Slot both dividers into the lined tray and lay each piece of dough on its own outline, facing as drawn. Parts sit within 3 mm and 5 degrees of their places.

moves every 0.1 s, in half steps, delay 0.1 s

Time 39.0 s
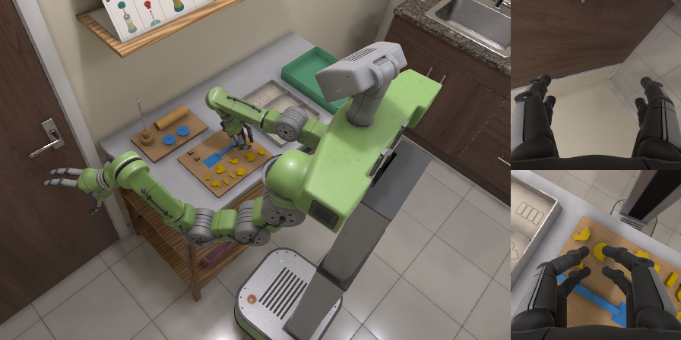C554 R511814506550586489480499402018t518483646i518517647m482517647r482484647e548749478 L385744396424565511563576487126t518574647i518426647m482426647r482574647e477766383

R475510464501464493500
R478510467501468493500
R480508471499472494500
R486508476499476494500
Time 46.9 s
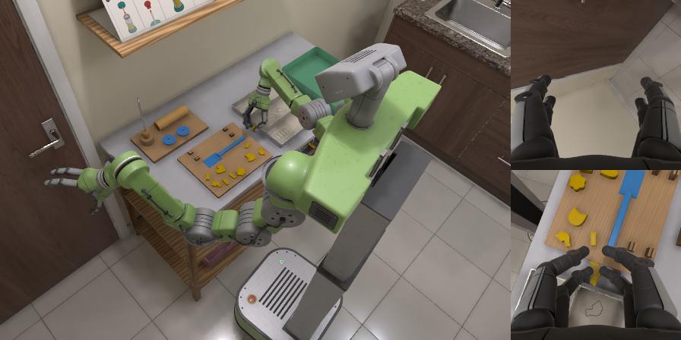C554 R518813532478587455411500545018t518483646i518517647m482512647r482488647e570751493 L385744396424565511563576487126t518574647i518426647m482426647r482574647e477766383

R514500521497538503500e522510492
R515500520497538503500e522510492
R513500519497538503500e520510488
R513502519497540503500e521512486
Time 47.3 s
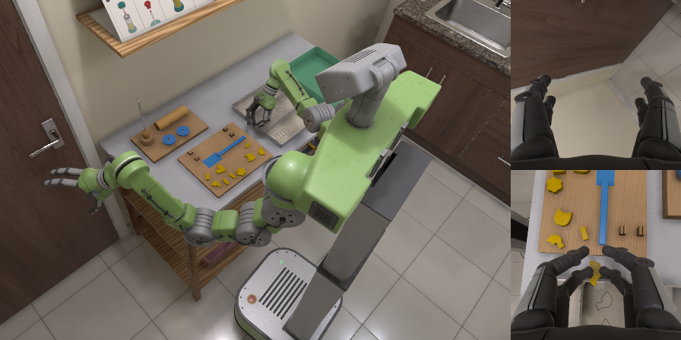C554 R520814536465585462426500568018t518483646i518517647m482512647r482488647e574753491 L385744396424564511563576487126t518574647i518426647m482426647r482574647e477766383

R513500519497540503500e520510485
R513500519497538503500e518510484
R512500520497538503500e517510483
R512500520499538504500e516510480
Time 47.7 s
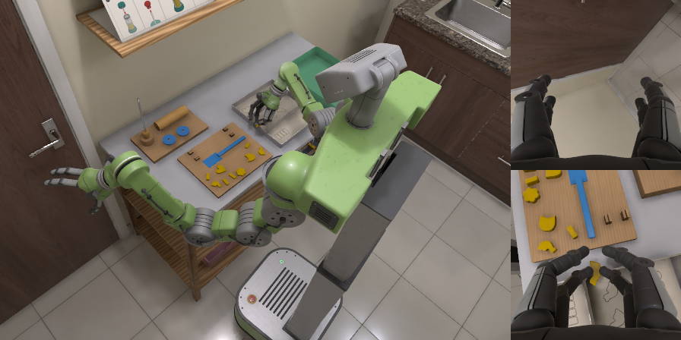C554 R522814541454584471448500586018t518483646i518517647m482512647r482488647e579755488 L385744396424565511563576487126t518574647i518426647m482426647r482574647e477766383

R512500517499536504500e515510479
R511500514500530503500e514508480
R508500509500518503500e507506488
Re503502497
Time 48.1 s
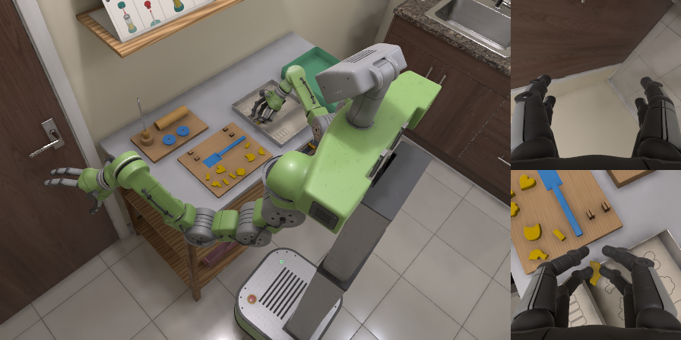C554 R524814545446582483470500595018t518483646i518517647m482512647r482488647e582757483 L386744396424565511563576487126t518574647i518426647m482426647r482574647e477766383

R501500498500502500500
R501500498
hold
hold
hold
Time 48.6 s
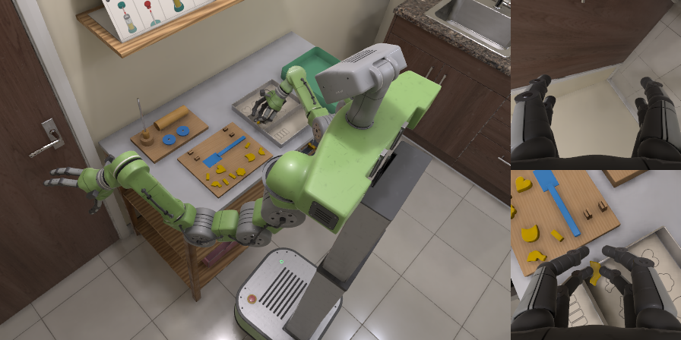C554 R524814545446582484471500596018t518483646i518517647m482512647r482488647e583757482 L385744396424565511563576487126t518574647i518426647m482426647r482574647e477766383

R500498497
R501500496
hold
R501498498
hold
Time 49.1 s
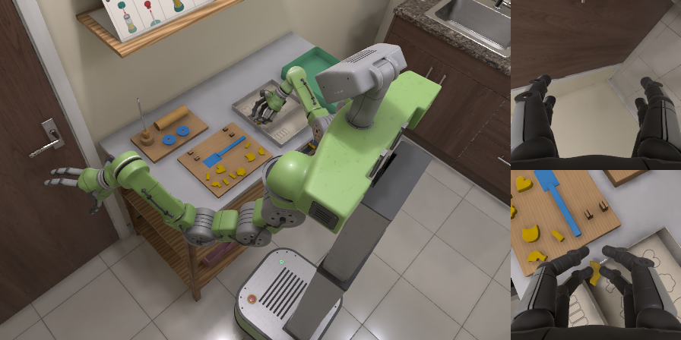C554 R524814545446582484471500596018t518483646i518517647m482512647r482488647e583757482 L385744396424565511563576487126t518574647i518426647m482426647r482574647e477766383

hold
R505500504499508502500
R506500508499516502500
R508500506500516503500
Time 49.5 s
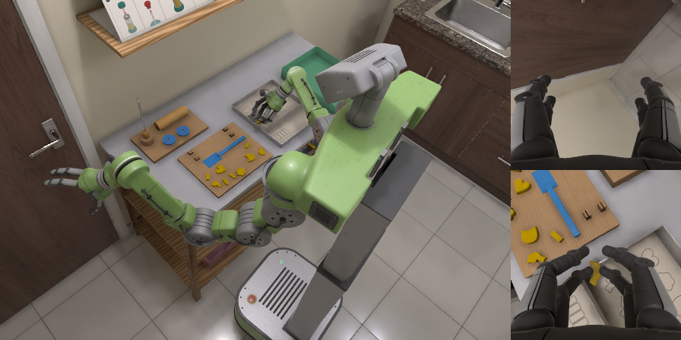C554 R524814546445582485475501597018t518483646i518517647m482512647r482488647e583757482 L385744396424565511563576487126t518574647i518426647m482426647r482574647e477766383

R505500504500512503500
hold
R502498501500504500500
hold
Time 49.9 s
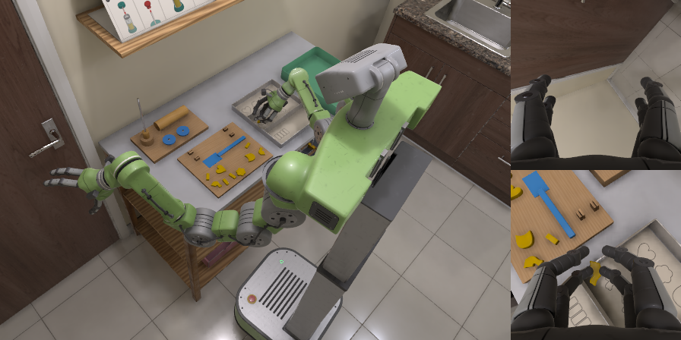C554 R525814547443581489482500598018t518483646i518517647m482512647r482488647e584758480 L386744396424564511563576487126t518574647i518426647m482426647r482574647e477766383

hold
R507508511
R511518524
R513526534
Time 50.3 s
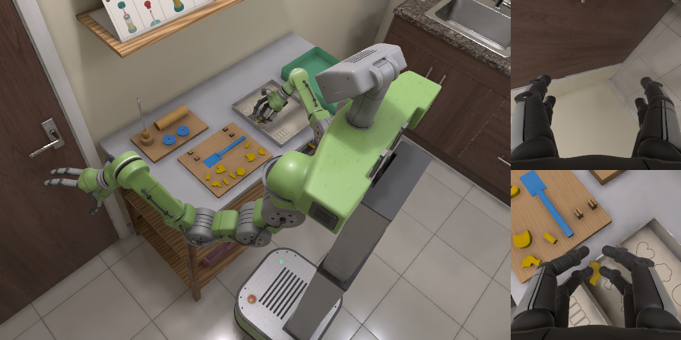C554 R525816548443581490483500598018t518483646i518517647m482512647r482488647e584758481 L385744396424565511563576487126t518574647i518426647m482426647r482574647e477766383

R515530538
R512534530
R509536518
R505528507
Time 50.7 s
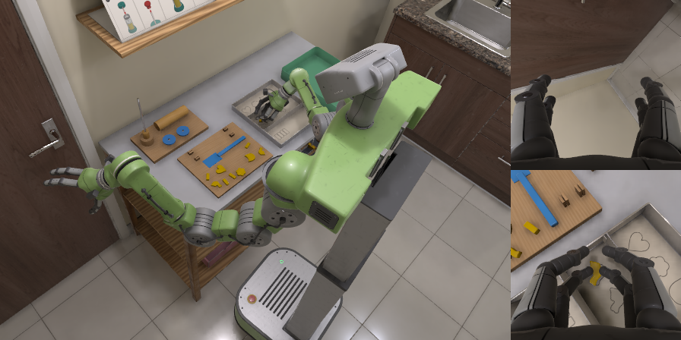C554 R527823555443581489482501598018t518483646i518517647m482512647r482488647e583760488 L385744397424565511563576487126t518574647i518426647m482426647r482574647e477766383

R504520501
hold
hold
R501500498
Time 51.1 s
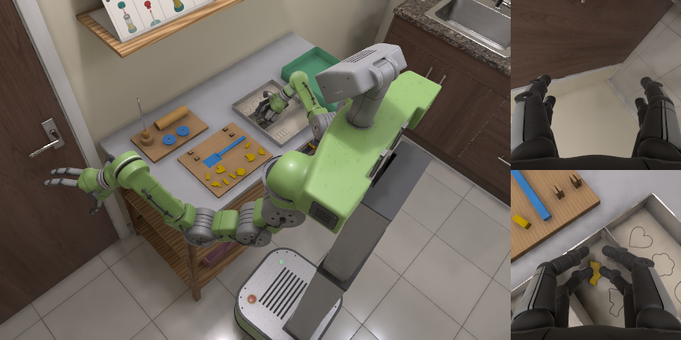C554 R528826556443581490483500598018t518483646i518517647m482512647r482488647e583761489 L386744396424564511563576487126t518574647i518426647m482426647r482574647e477766383

hold
Rm500503500r500497500
hold
hold
Rm500504500r500496500
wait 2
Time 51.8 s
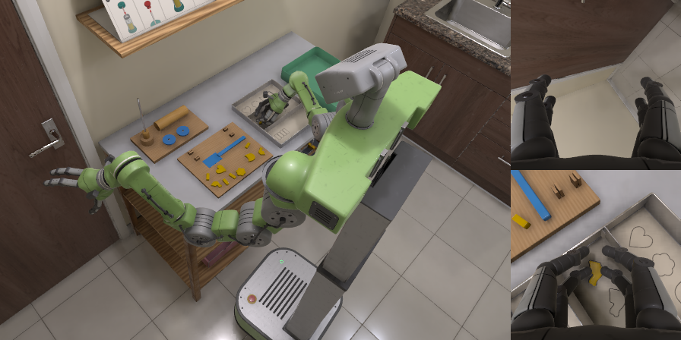C554 R528826556443581490483500599018t518483646i518517647m482515647r482485647e583761489 L385744396424565511563576487126t518574647i518426647m482426647r482574647e477766383

hold
Rr500499500
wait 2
R500480497t500494500i500505500m500505500r500495500
R498460493500498500500t500492500i500507500m500507500r500493500
R490442481500488503500r500494500
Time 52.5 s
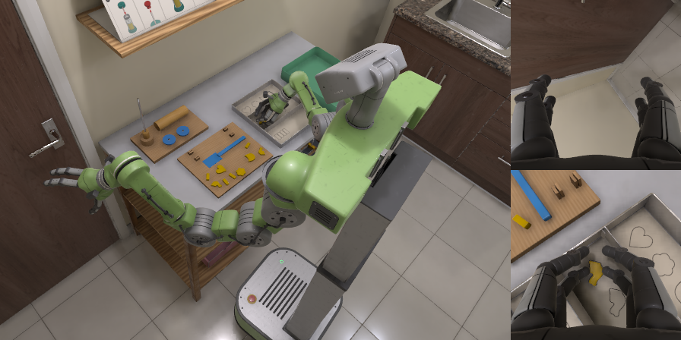C554 R528825556443581490483500599019t518482646i518518647m482518647r482482647e583761489 L385744396424565511563576487126t518574647i518426647m482426647r482574647e477766383

R479434465499478504500t500497500
R466442447499470504500
R455456432498466506500
R451472427498464506500
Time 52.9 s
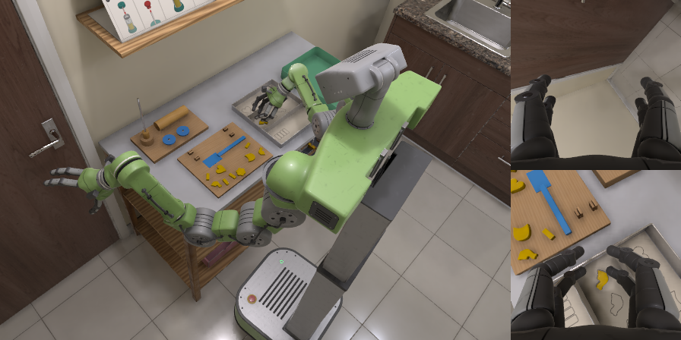C554 R523813549443580483470499595032t518476646i518524647m482524647r482476647e582756487 L386744396424564511563576487126t518574647i518426647m482426647r482574647e477766383

R455478429496466505500
R461482440496472505500
R468486451496478505500
R475490461497482503500
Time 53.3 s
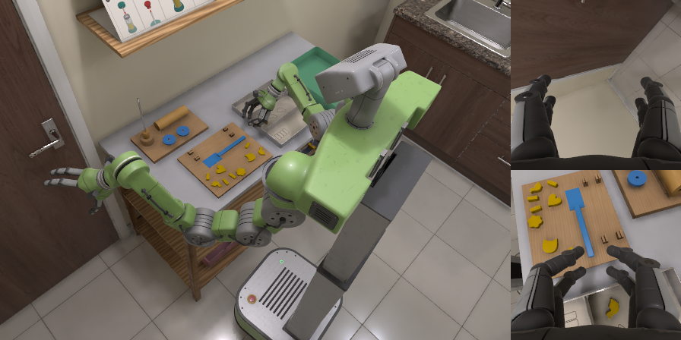C554 R514808535446578469449500586032t518476646i518524647m482524647r482476647e579754484 L385744396424565511563576487126t518574647i518426647m482426647r482574647e477766383

R484492472497486503500
R491494485
hold
hold
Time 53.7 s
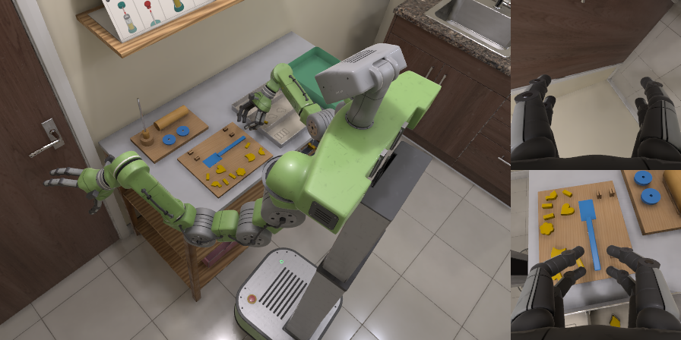C554 R510806529448577462441500581032t518476646i518524647m482524647r482476647e577753483 L385744396424565511563576487126t518574647i518426647m482426647r482574647e477766383

hold
R504496498 L503496500
R504490498e499498502 L503490500e502490501
R503488500e499496502 L503488500e502486501
hold
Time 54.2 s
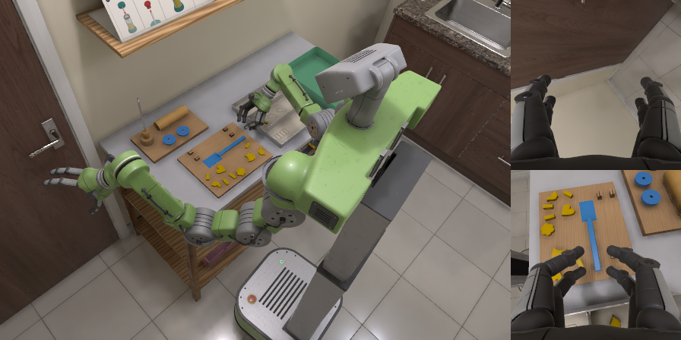C554 R510806528448577462441500581032t518476646i518524647m482524647r482476647e577753483 L385743396424565511563576487126t518574647i518426647m482426647r482574647e477765383

hold
L501498498
hold
R501498498
hold
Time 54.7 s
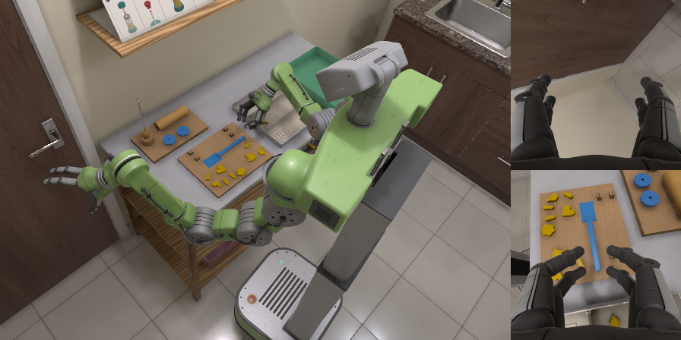C554 R510805529448577462441500581032t518476646i518524647m482524647r482476647e577753483 L385742396424565511563576487126t518574647i518426647m482426647r482574647e477764383

B498494500
B495482500
B492469500
B490458499
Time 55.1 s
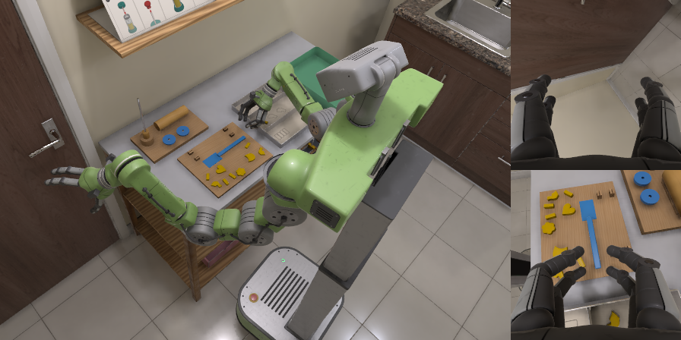C554 R512805530449577463441500581032t518476646i518524647m482524647r482476647e580753485 L387743398425565511564576488126t518574647i518426647m482426647r482574647e480764385

B487449499
B485442499
B484439499
B484440499
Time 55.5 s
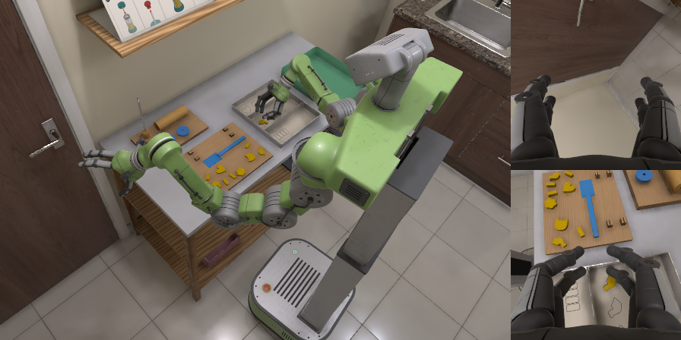C554 R532805546448577462441500581032t518476646i518524647m482524647r482476647e596753498 L407742414424564511563576487126t518574647i518426647m482426647r482574647e496764398

B485443499
B487449499
B489457500
B492467500
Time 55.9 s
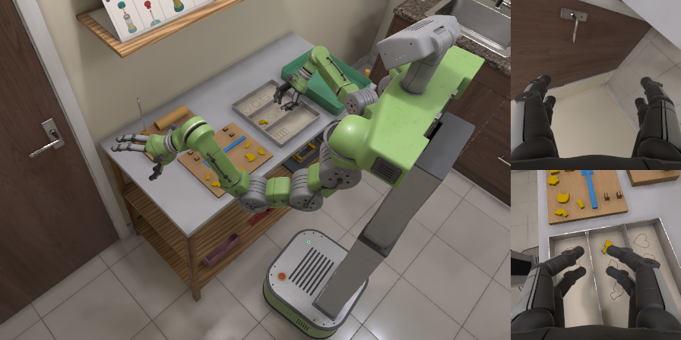C554 R551805560448576462442500581032t518476646i518524647m482524647r482476647e616753513 L426742429424564511563577487126t518574647i518426647m482426647r482574647e516764413

B495479500
hold
hold
hold
